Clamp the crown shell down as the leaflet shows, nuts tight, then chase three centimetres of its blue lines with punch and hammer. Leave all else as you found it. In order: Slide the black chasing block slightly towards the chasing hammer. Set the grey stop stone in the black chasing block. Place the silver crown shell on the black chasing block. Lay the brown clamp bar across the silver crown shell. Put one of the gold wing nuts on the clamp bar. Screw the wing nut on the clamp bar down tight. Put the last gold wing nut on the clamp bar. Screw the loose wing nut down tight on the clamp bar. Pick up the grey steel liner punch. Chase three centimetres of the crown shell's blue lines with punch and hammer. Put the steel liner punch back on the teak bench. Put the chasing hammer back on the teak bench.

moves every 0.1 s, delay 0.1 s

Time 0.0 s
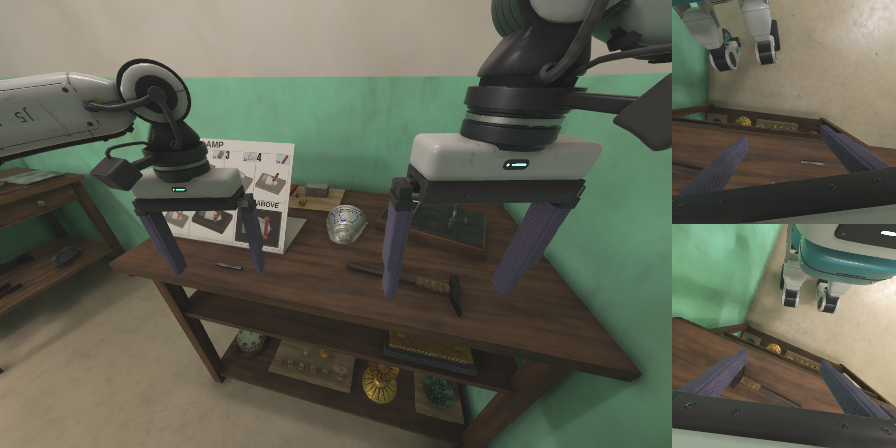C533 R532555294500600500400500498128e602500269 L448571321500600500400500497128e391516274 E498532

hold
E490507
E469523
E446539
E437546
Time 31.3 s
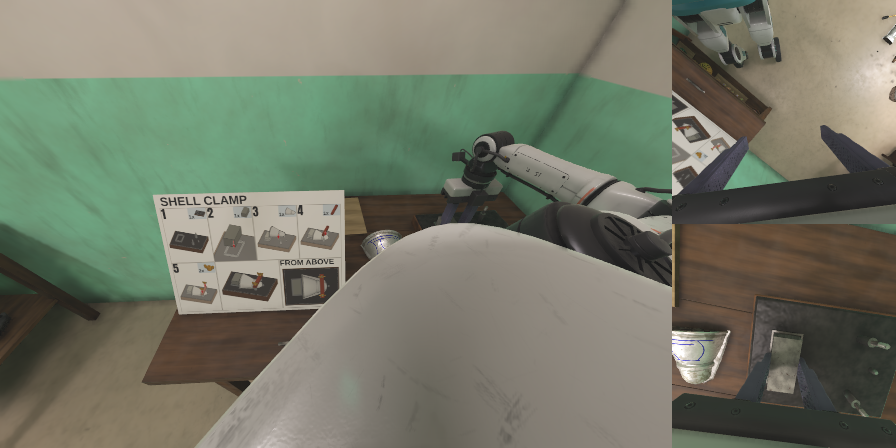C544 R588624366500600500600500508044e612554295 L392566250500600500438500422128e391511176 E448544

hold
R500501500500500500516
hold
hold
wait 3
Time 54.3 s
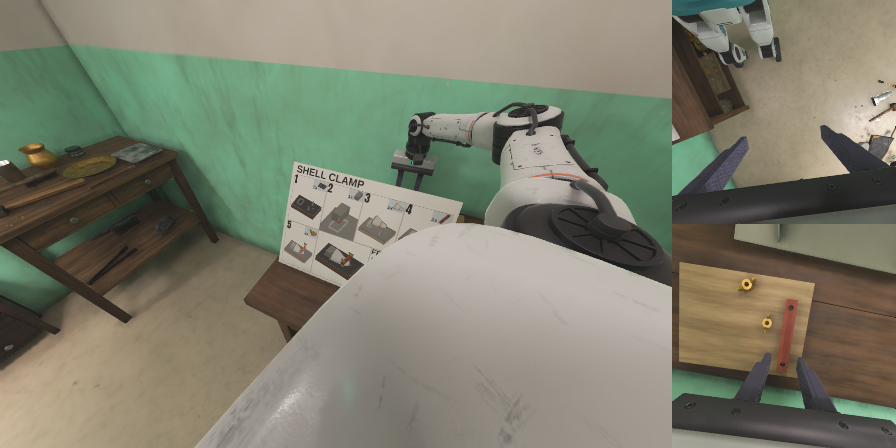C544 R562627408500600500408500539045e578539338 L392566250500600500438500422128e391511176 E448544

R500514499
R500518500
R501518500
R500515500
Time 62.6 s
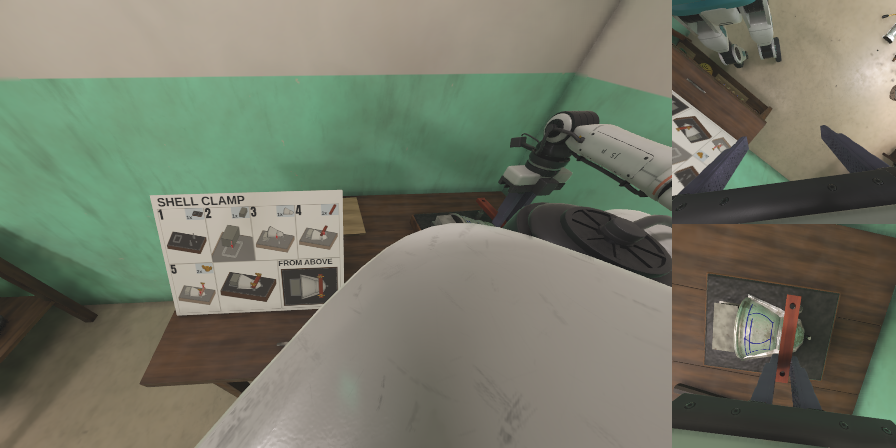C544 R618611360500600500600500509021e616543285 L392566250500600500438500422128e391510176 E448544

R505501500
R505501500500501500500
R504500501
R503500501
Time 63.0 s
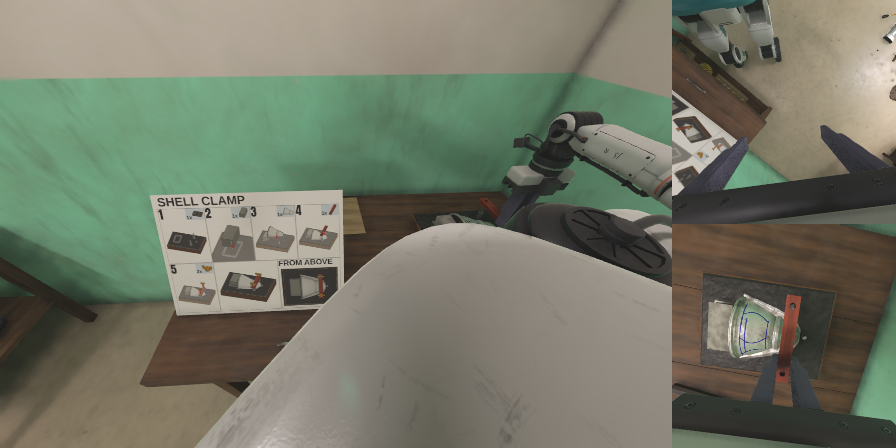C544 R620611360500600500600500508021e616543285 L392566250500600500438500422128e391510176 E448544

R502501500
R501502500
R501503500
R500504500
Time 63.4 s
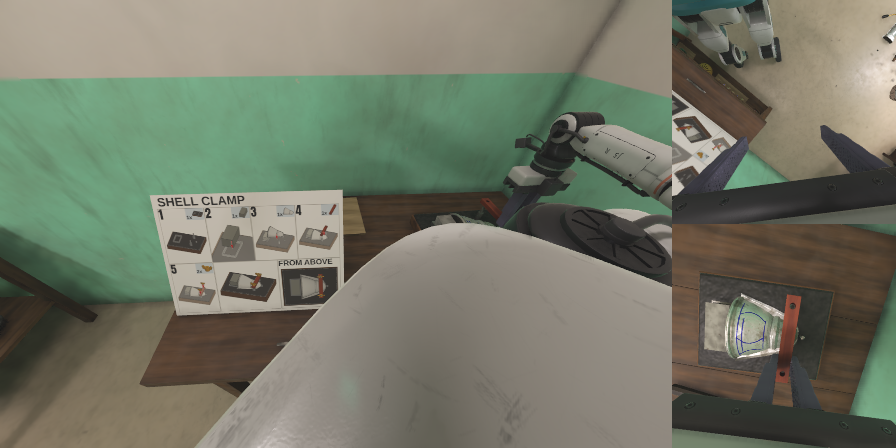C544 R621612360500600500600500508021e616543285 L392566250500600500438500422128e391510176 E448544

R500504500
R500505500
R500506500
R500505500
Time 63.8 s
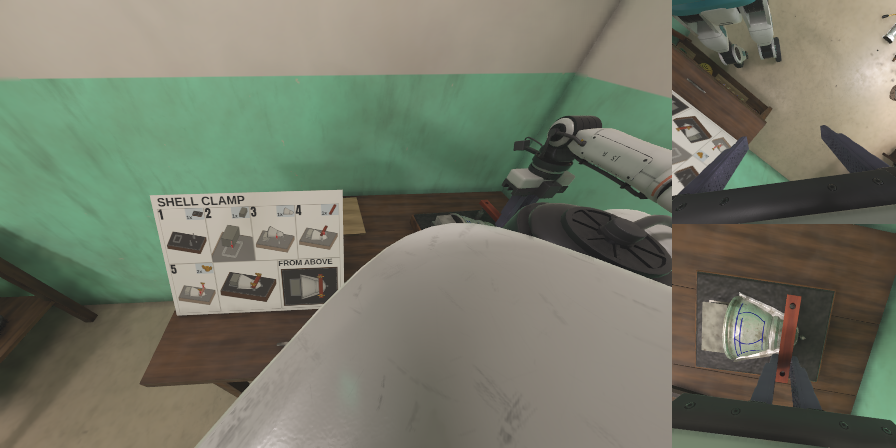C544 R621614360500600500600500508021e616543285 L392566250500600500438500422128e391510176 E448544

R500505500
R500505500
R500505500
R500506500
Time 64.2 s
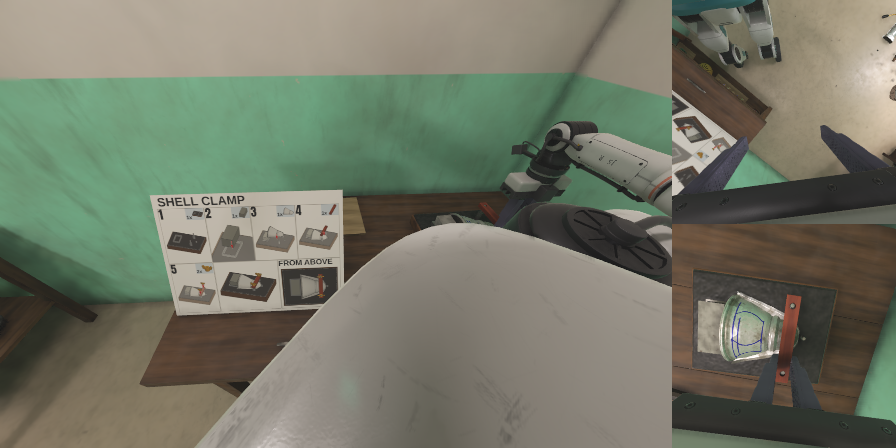C544 R621616360500600500600500508021e616544285 L392566250500600500438500422128e391510176 E448544

R500506500e499506500
R500505500
R500504500
R500503500
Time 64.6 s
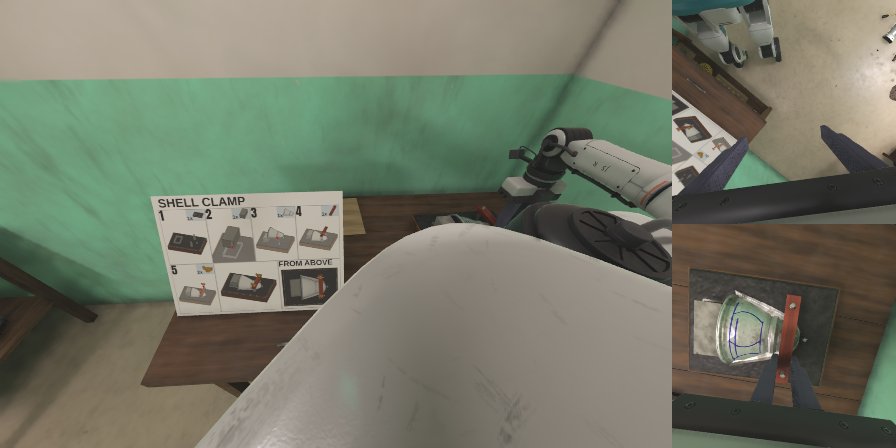C544 R621620360500600500600500508021e616546285 L392566250500600500438500422128e391511176 E448544

R500502500
hold
hold
hold
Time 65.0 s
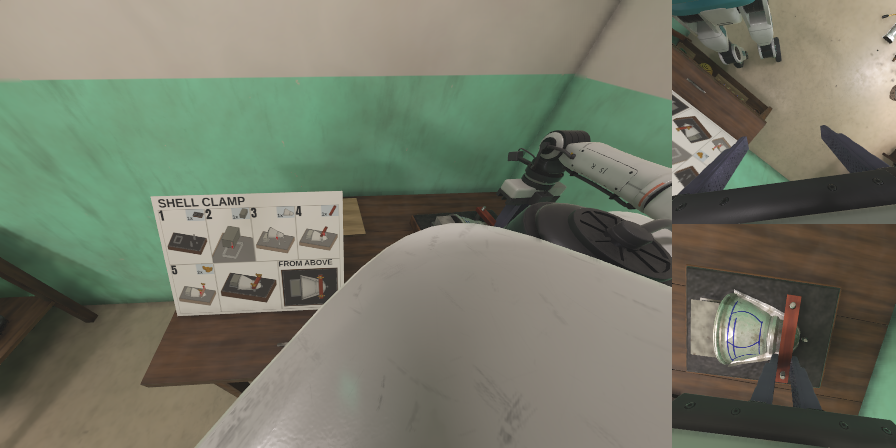C544 R621620360500600500600500508021e616546285 L392566250500600500438500422128e391511176 E448544

R500500500500500500513
hold
hold
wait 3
R500494500
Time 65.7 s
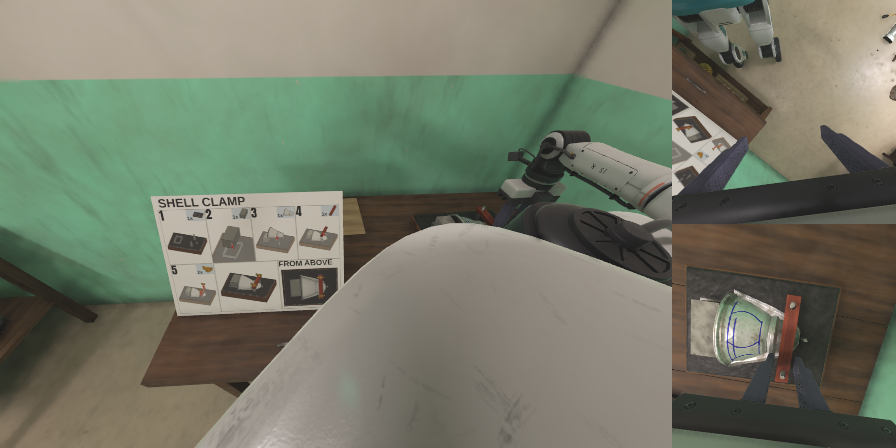C544 R621620360500600500600500508034e616546285 L392566250500600500438500422128e391511176 E448544

R500484500
R496476501500497500500
R489473503500493500500
R479476505499487500506e499495507
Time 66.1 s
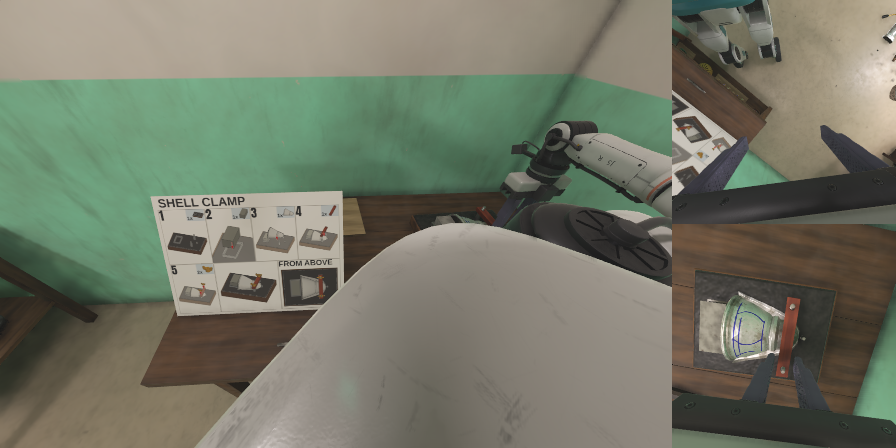C544 R620614360500600500600500510034e616544285 L392566250500600500438500422128e391511176 E448544

R467483508499480500500
R458490510500475500500
R452496511500471500500
R448500512500468501500e494501520
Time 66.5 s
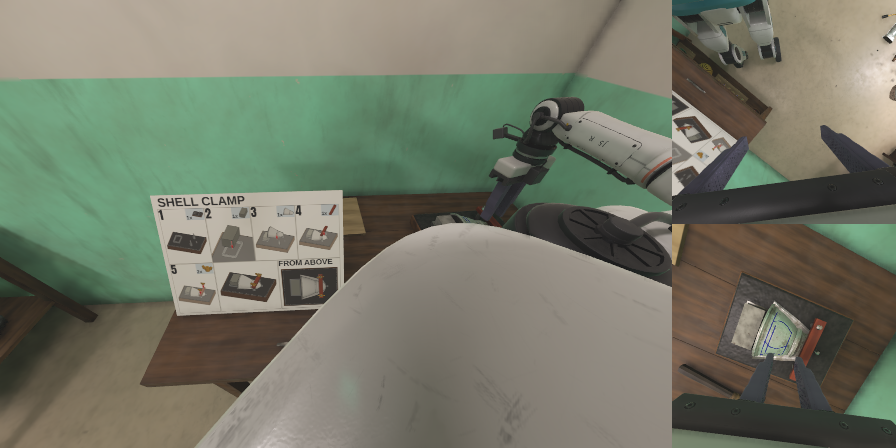C544 R607606364500600500593500538040e615541289 L392566250500600500438500422128e391511176 E448544

R448502513500468501500e492503523
R448503513500468500500e489501528
R448505512500468500500e487497530
R449507512500469501500e485499530
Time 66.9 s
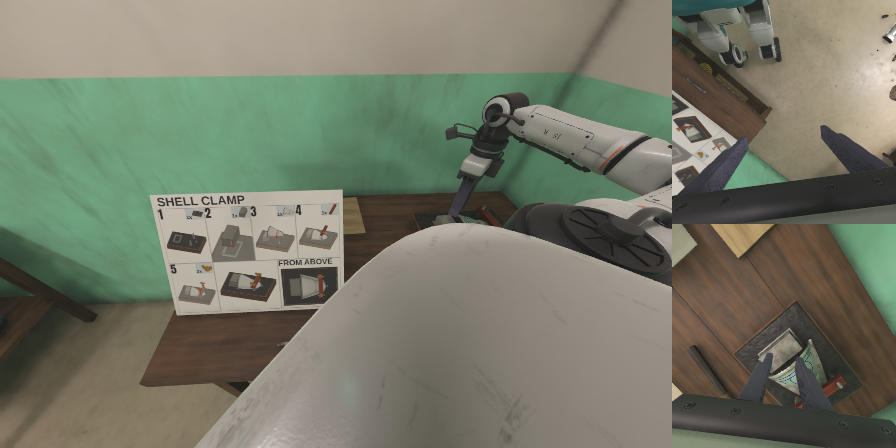C544 R584606369501600500564500577040e612540300 L392565250500600500437500422128e391510176 E448544

R449508512500469501500e483500530
R449509512500469501500
R449509512500469500500
R448509512500469500500
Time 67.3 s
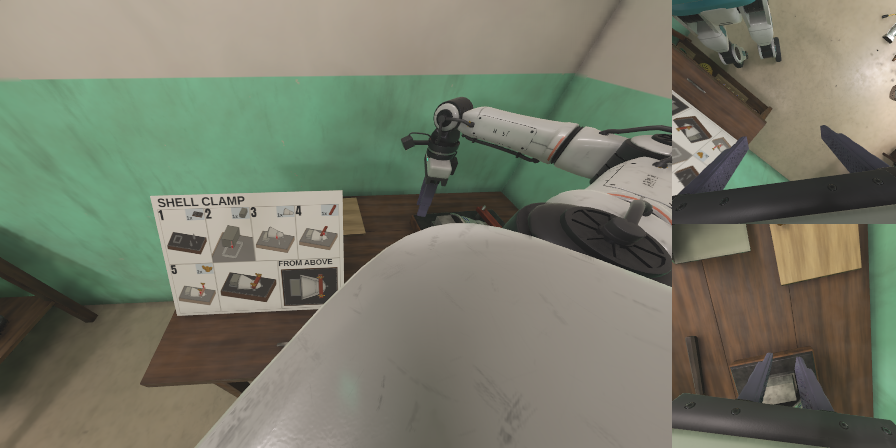C544 R561610375500600500520500598040e604540314 L392566250500600500438500422128e391511176 E448544

R448509512500468501500
R449508512500468501500
R449508512500469501500
R449509512501469501500
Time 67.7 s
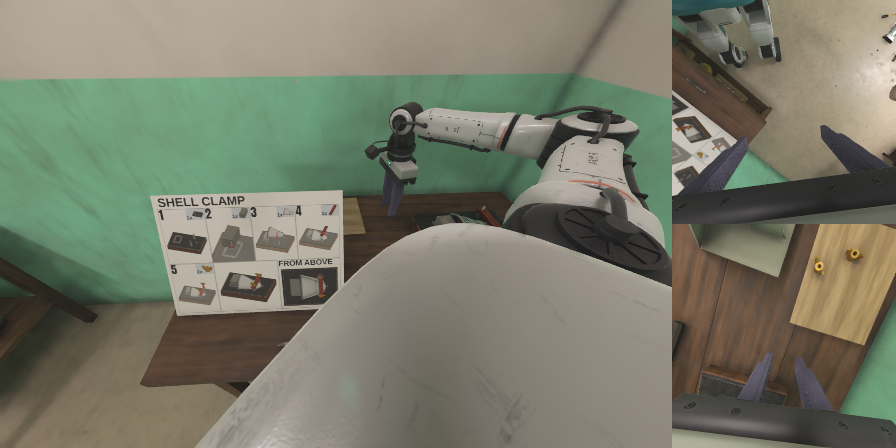C544 R538614380501600499471501596040e591538328 L392566250500600500438500422128e391511176 E448544

R448509512501469501500
R448508512500469500500
R449508512500468500500
R449508512501468501500e454500517
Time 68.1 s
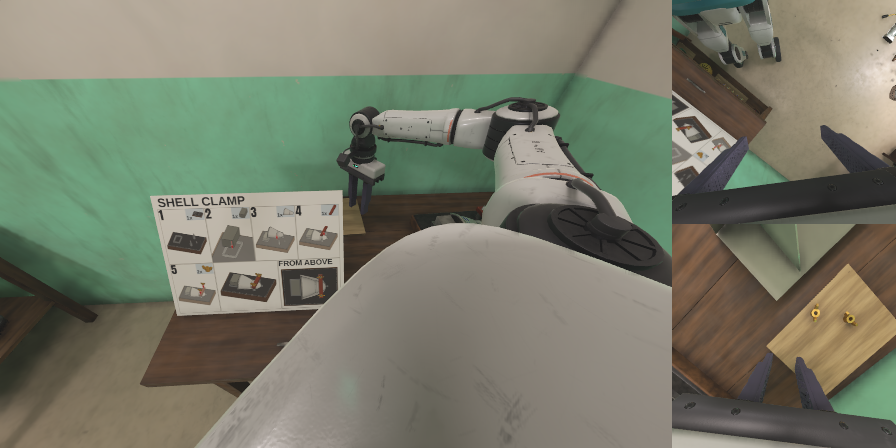C544 R515618386501600499430501571040e573538340 L392566250500600500438500422128e391511176 E448544

R449509512501468501500e451501514
R450509512501469501500e449503511
R453509511501472500500
R460509510501476500500
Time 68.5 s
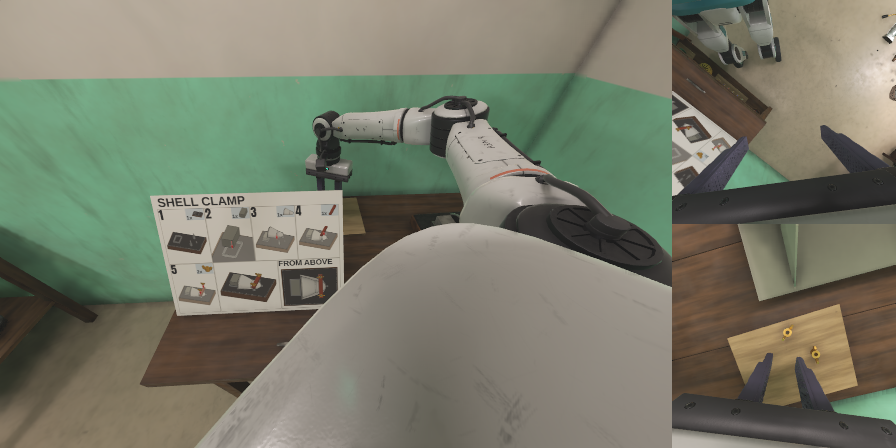C544 R493622391500600499405501530040e551539347 L392566250500600500438500422128e391510176 E448544

R470510507501481501500
R482508504501488501500
hold
R499501501
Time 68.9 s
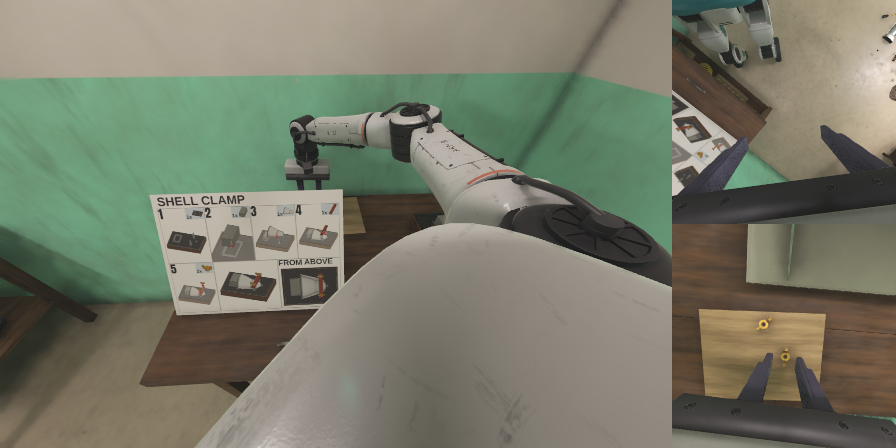C544 R479625395500600500400500501040e535541347 L392565250500600500438500422128e392510176 E448544

hold
R500500500500500500500
hold
R501503500
R501510500
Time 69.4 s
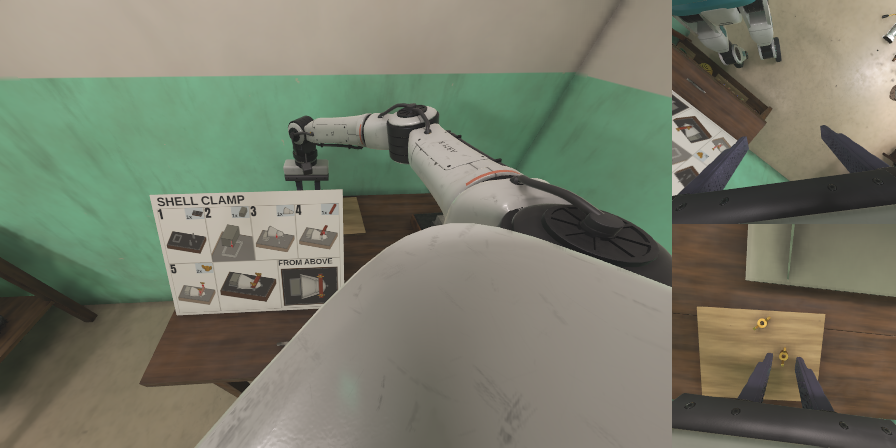C544 R479625395500600500400500500040e535542347 L392565250500600500438500422128e392510176 E448544

R500516500
R499518500
R500517500
R500513500
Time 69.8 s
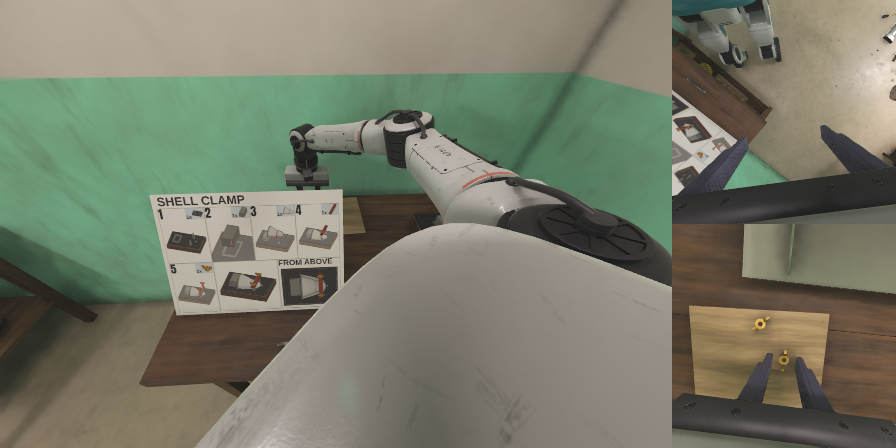C544 R479632395500600500400500500040e533544347 L392565250500600500438500422128e392510176 E448544

R500508500
R500503500
hold
R500500500500500500460
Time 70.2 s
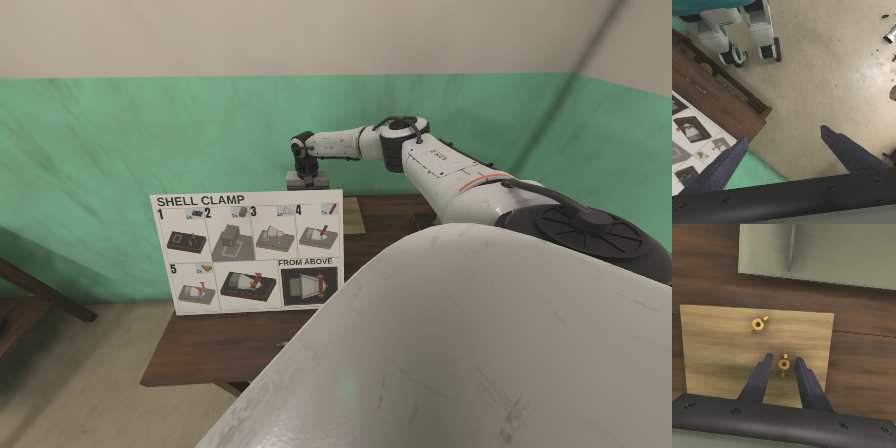C544 R479635395500600500400500500040e532546347 L392565250500600500438500422128e392510176 E448544

hold
hold
hold
hold
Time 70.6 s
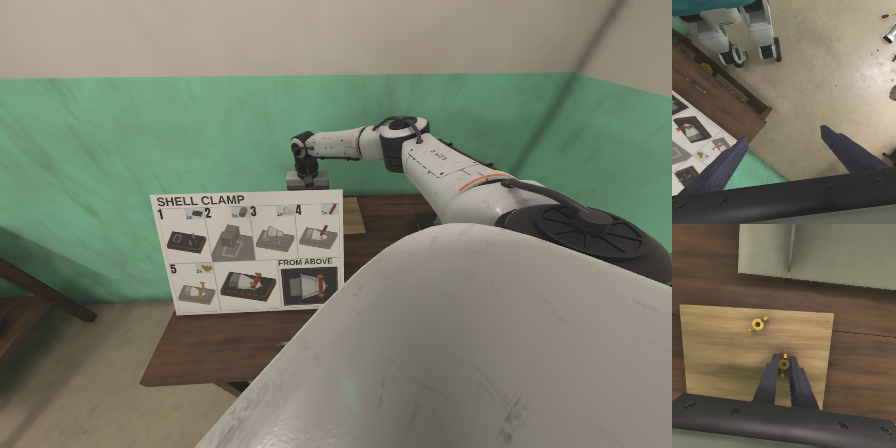C544 R479635395500600500400500500017e532546347 L392565250500600500438500422128e392510176 E448544

hold
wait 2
R504491499500502500500
R509481499500504500500
R519475499500508500500
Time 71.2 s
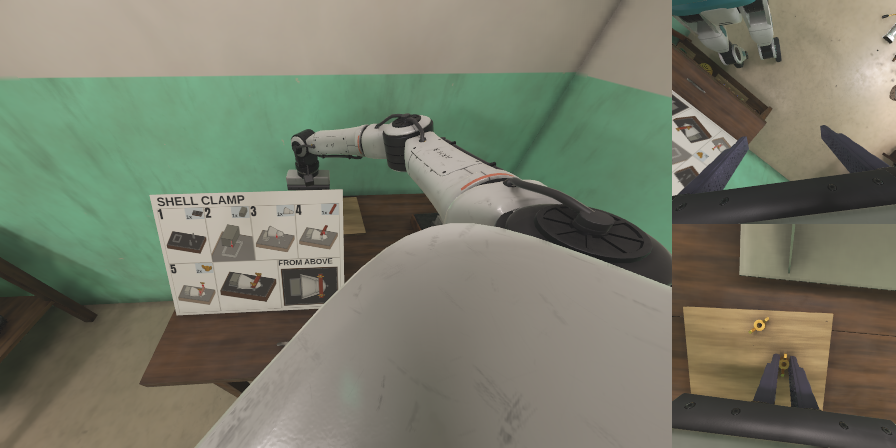C544 R480633395500600500400500503017e534545347 L392565250500600500438500422128e392510176 E448544

R529475498500514500500
R540478496499519500500
R548482495499522500500
R552486495499523500500
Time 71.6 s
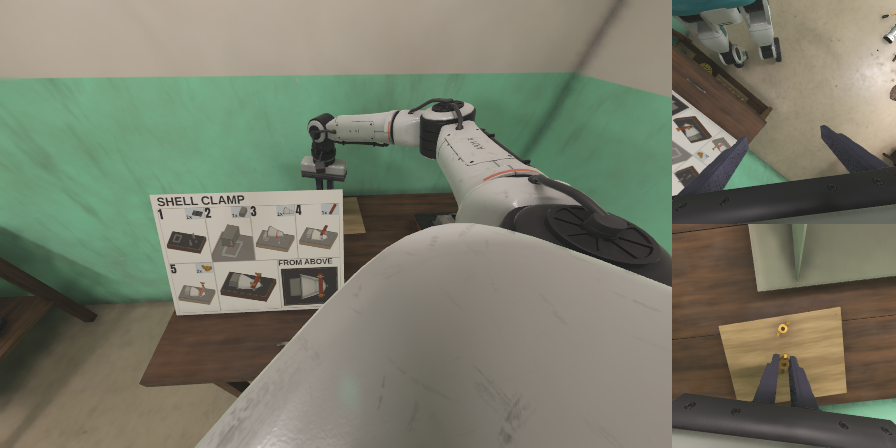C544 R494623393500600501403500526017e549540347 L392565250500600500438500422128e392510176 E448544

R553489495499524500500
R553490496499525500500
R553489496500525500500
R553490495500524499500
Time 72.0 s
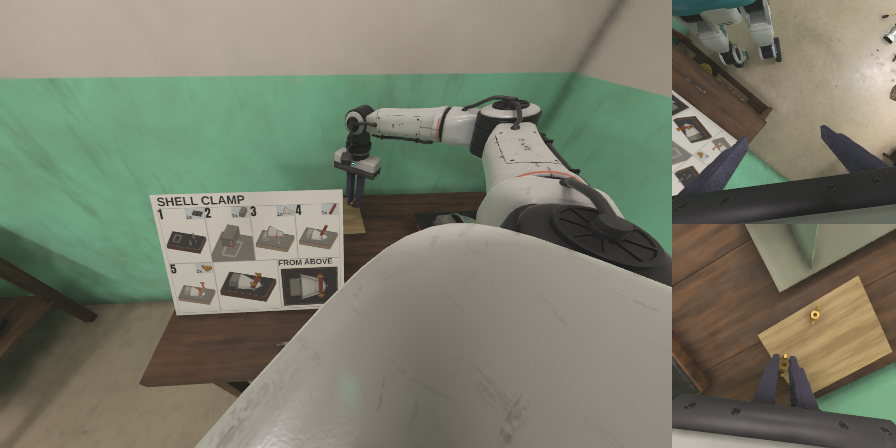C544 R518617391499600500420499560017e570538341 L392565250500600500438500422128e392510176 E448544

R554490495499524499500
R554490496499525500500
R554490495499525500500
R553490495500524500500
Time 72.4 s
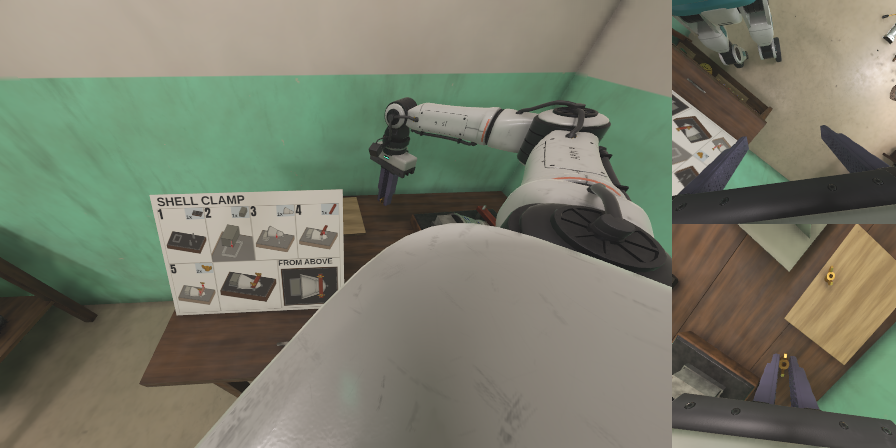C544 R542613389499600500448500586017e587538331 L392565250500600500438500422128e392510176 E448544

R553490495500524499500e525504476 Le500499500
R553490496500525499500
R553490496499525500500
R554491495499524500500
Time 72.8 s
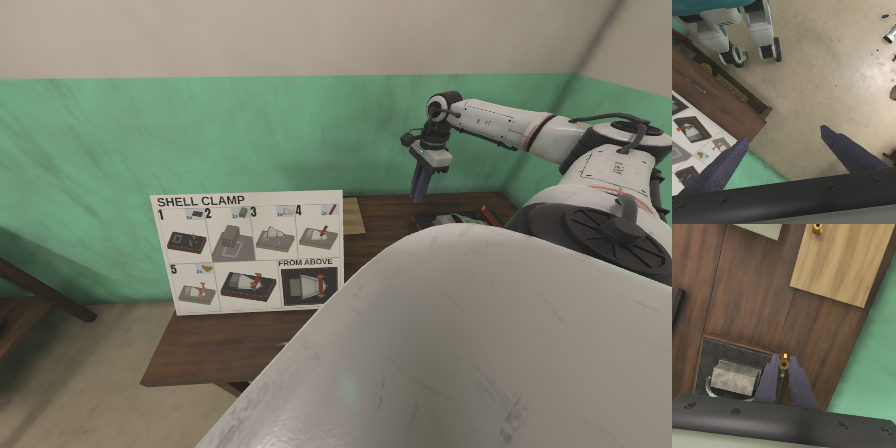C544 R566608387500600500484500599017e599539320 L392566250500600500438500422128e391510176 E448544

R554491495500524499500
R554493495500525499500e512502483
R554495496500525499500e509505486
R554498496500525500500
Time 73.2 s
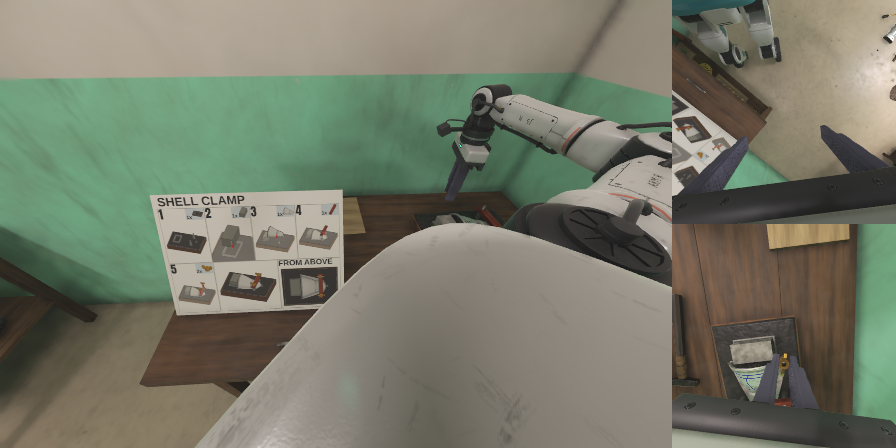C544 R590605384499600500522500598017e606539312 L392566250500600500438500422128e392510176 E448544

R553501495500524500500
R550503495500523499500
R545504497500521499500
R536507498500516499500e500502499
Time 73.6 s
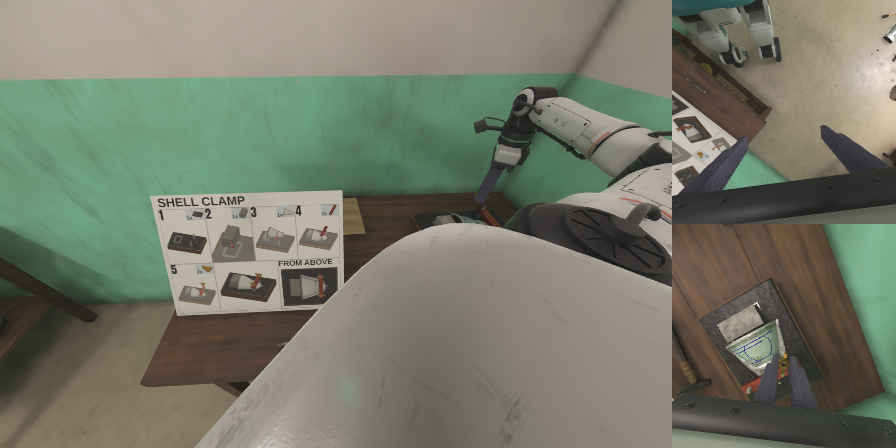C544 R612606382499600500556501583017e608540307 L392566250500600500438500422128e391511176 E448544

R525508498500511499500e499506499
R513505499500506499500e500502498
Re500498499
R500500500500500499500
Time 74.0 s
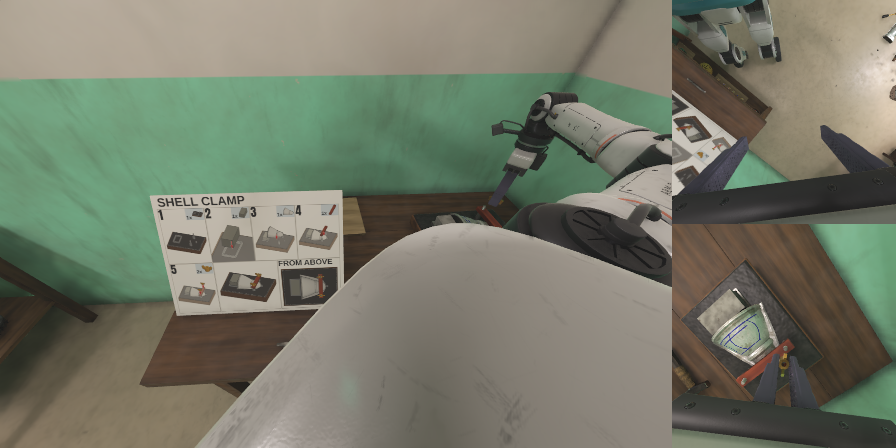C544 R622608381500600500567501574017e608540307 L392565250500600500438500422128e391510176 E448544

hold
hold
R498501501
R497502502
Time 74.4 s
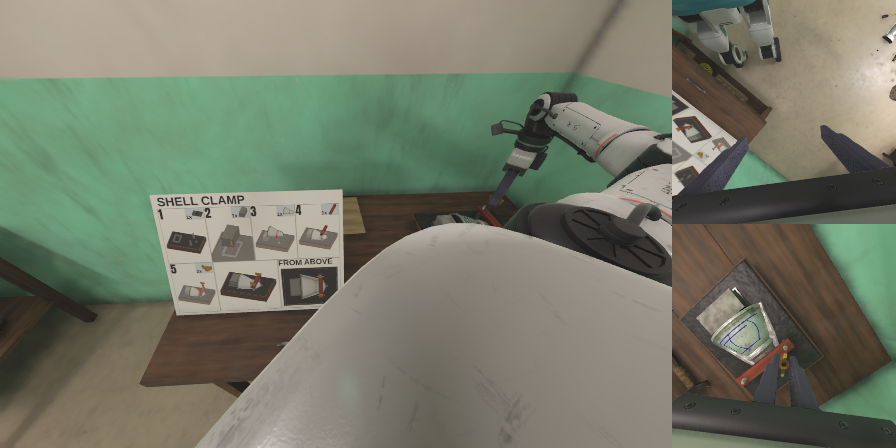C544 R622608381500600500567500574017e608540307 L392565250500600500438500422128e392510176 E448544

R497502503
R497503503
R497503503
R497503503
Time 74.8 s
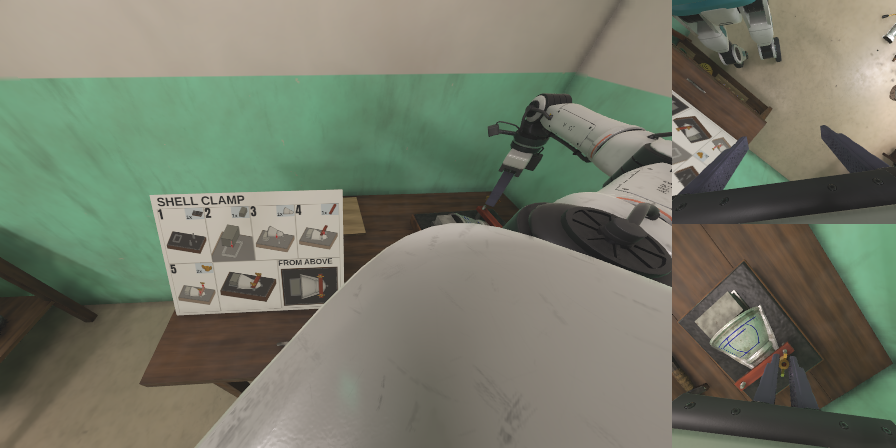C544 R620609382500600500567500574017e608541308 L392565250500600500438500422128e392510176 E448544

R497503503
R497503503
R498503502
R499502501
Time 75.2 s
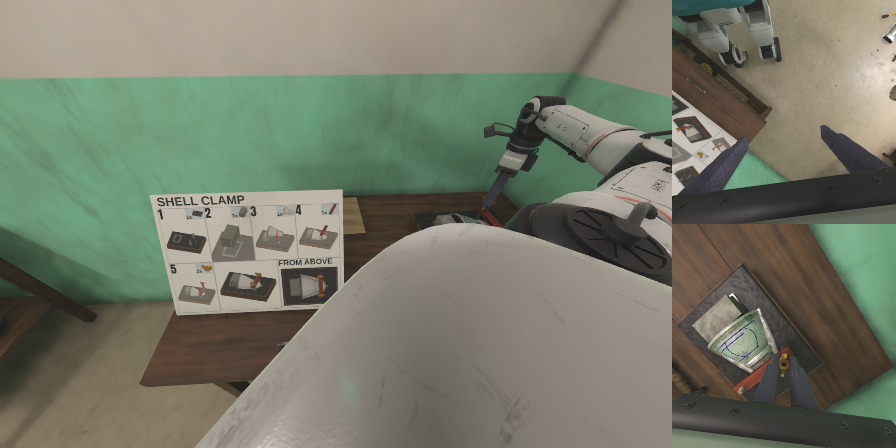C544 R619611383500600500567500574017e607541309 L392565250500600500438500422128e392510176 E448544

R499502501
R499503500
R500504500
R501505500
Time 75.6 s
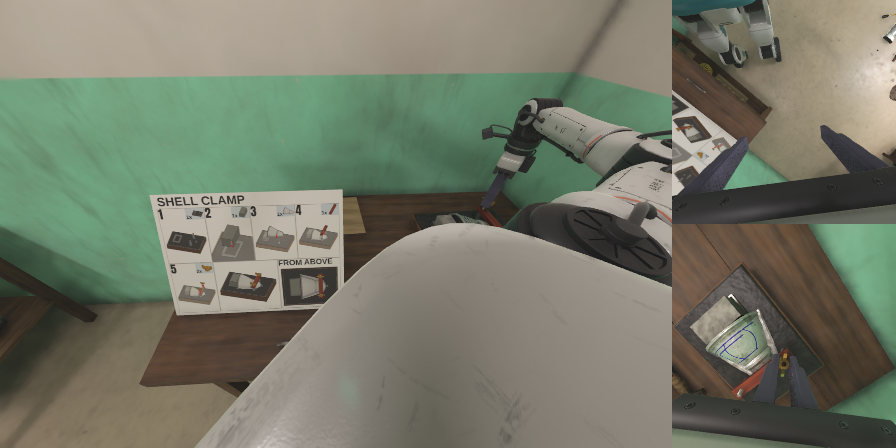C544 R619612384500600500567500574017e607541310 L392565250500600500438500422128e392510176 E448544

R500505500
R500505500
R500504500
R500503500
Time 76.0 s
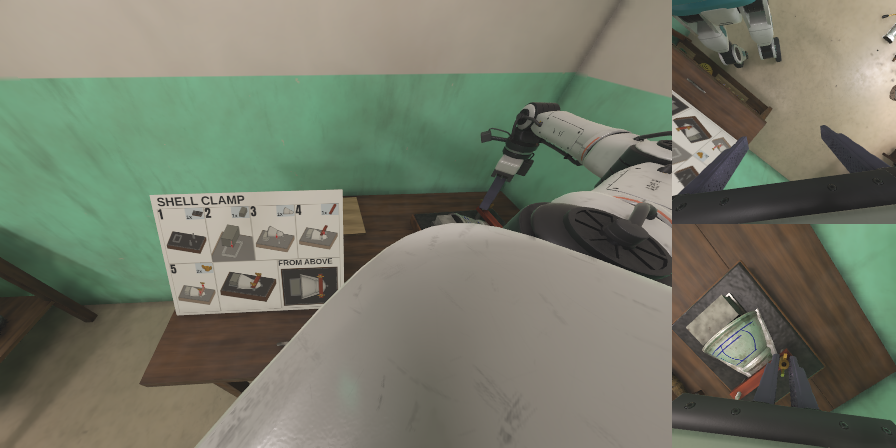C544 R619614384500600500567500574017e606541310 L392565250500600500438500422128e392510176 E448544

R500502500
hold
hold
R500502500500523500500e500504500
R500502500500546500500
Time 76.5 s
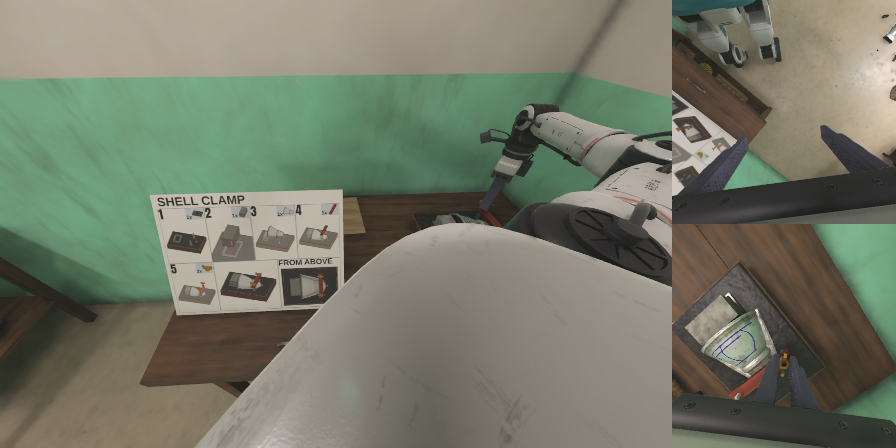C544 R619615384500600500571500571017e606542310 L392566250500600500438500422128e392510176 E448544

R500502500500554500500
R500502499500555500500e501501499
R500502499500556500500
R500502499500552500526e501502498
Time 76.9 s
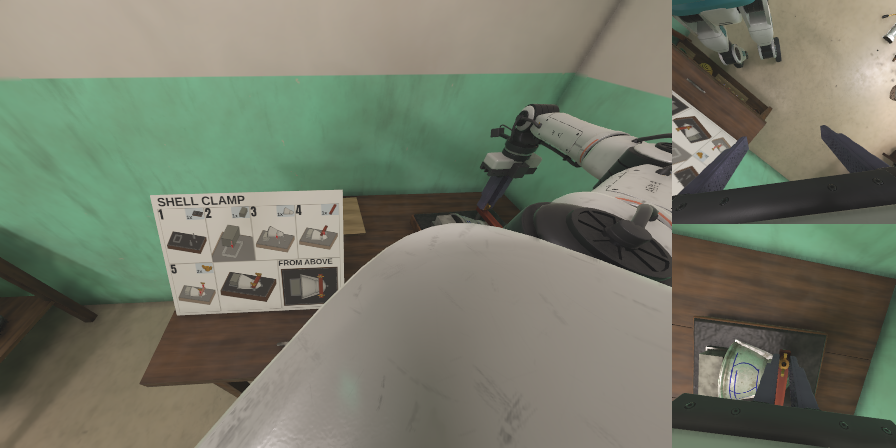C544 R619615384500600500600500497017e606542310 L392566250500600500438500422128e392510176 E448544

R500502499500532500500
hold
R500502499499502500500
R500501500
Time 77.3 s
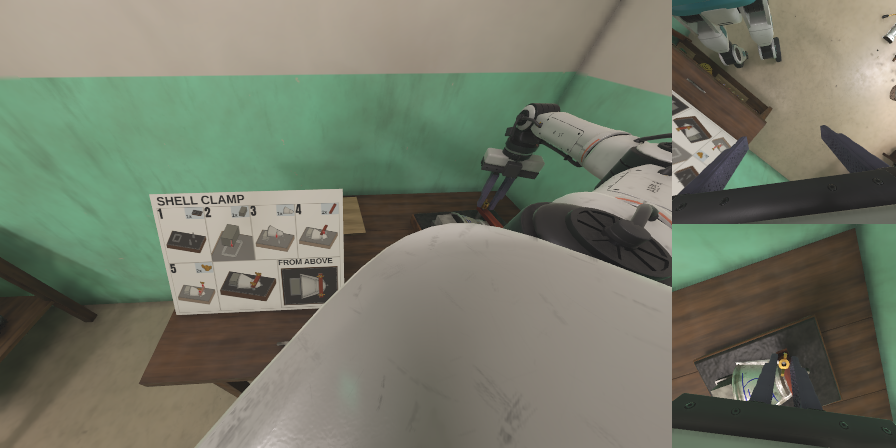C544 R619614384500600500591500459033e607542310 L392565250500600500438500422128e392510176 E448544

hold
R499499499
R495497496501496500500
R490494492501491500500
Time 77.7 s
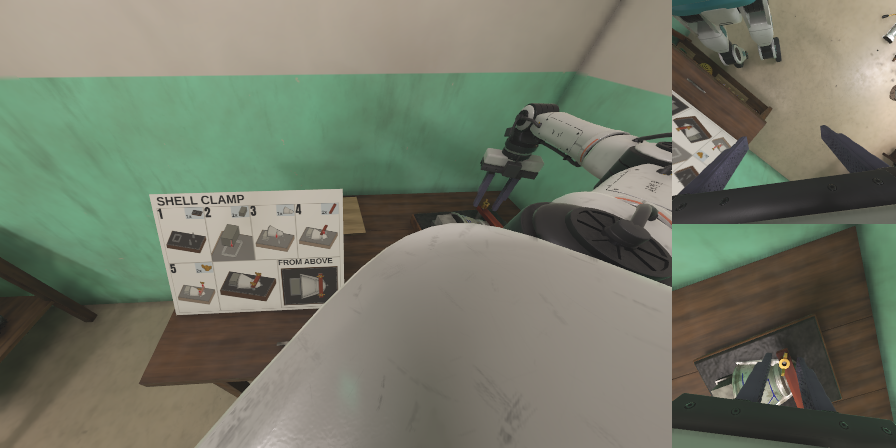C544 R619614383500600500592500460043e606542310 L392565250500600500438500422128e392510176 E448544

R485496488500489500500
R483499488499489500500
R485500493499489501500
R488500499500489501500e500505500
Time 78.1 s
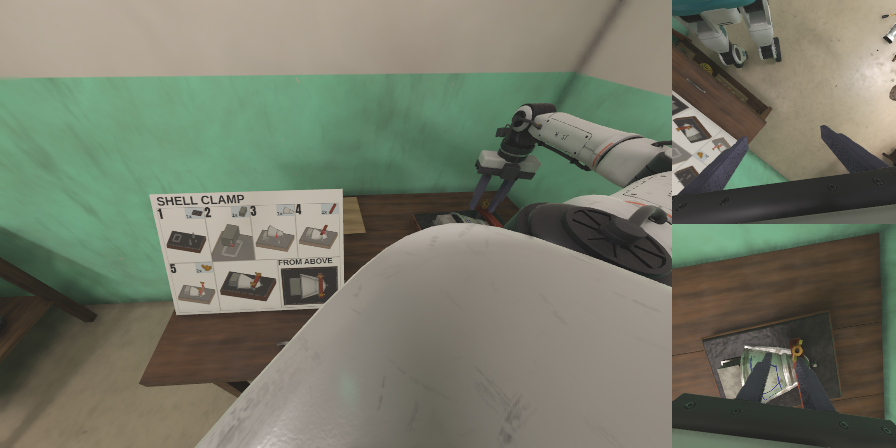C544 R612613379501600500597499476043e610541304 L392565250500600500438500422128e392510176 E448544

R487500506500490500500e497502504
R487500512500490500500e494499512
R491500518500489501500
R498500522500489500500
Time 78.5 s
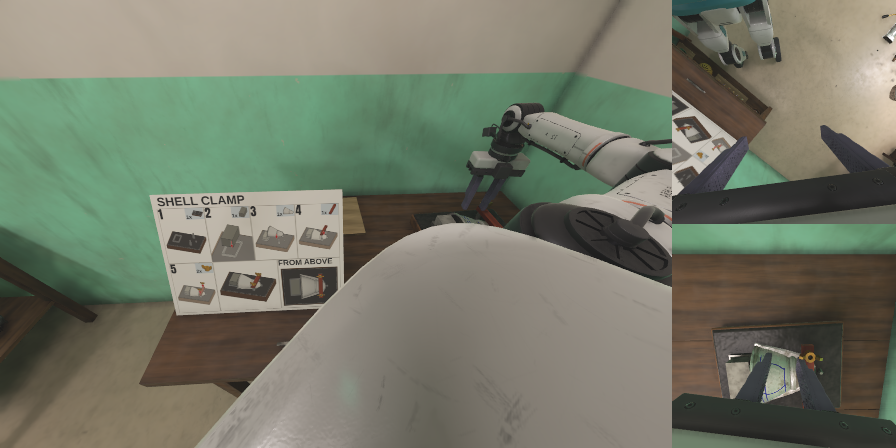C544 R607613382500600500600500491043e609542306 L392565250500600500438500422128e392510176 E448544

R505500521500489500500
R512500515500489500500
R513500507501489500500
R513500500501489500500
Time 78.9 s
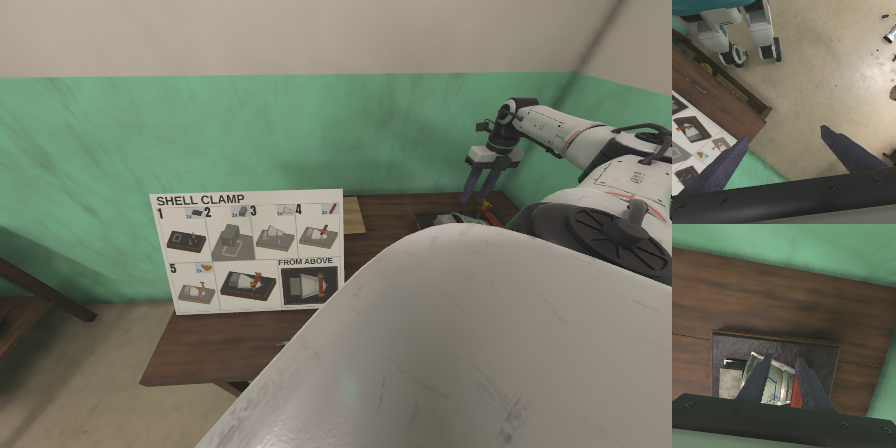C544 R610613389499600499600501508042e603541315 L392565250500600500438500422128e392510176 E448544

R515501494500489499500
R518501488500490499500
R515500480500490499500e513504479
R510500474500489500500
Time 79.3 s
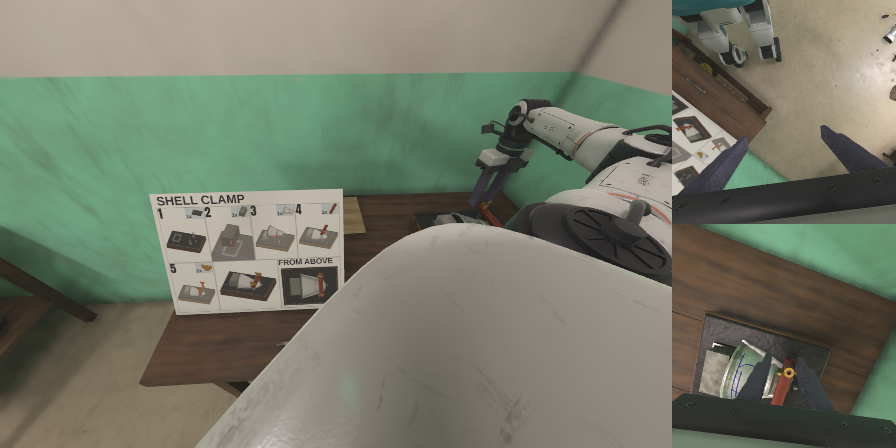C544 R616613386500600500597500525042e605541313 L392565250500600500438500422128e392510176 E448544

R503500473500489500500
R496500477500490500500
R492500485499490500500
R491500491499489500500
